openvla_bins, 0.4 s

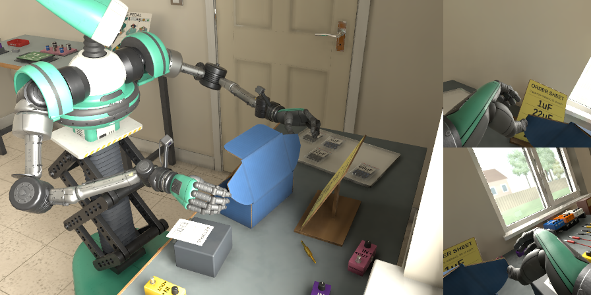R 5 117 1077, 96 24 16, 13 13 -98, 39, tips 15 20 124, 21 74 125, 4 75 125, -12 75 122, -27 77 110. L 257 -44 1324, 12 73 -67, -92 34 20, 40, tips 15 -19 124, 21 -74 126, 4 -74 125, -12 -75 121, -28 -77 109. Base. Camera 1598, -4 -87 -49

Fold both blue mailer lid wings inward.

130 123 138 127 127 129 106 128 128 128 128 128 128 128 128 128 128 128 128 128 128 128 114 133 125 128 128 128 106 128 128 128 128 128 128 128 128 128 128 128 128 128 128 128 128 128 128
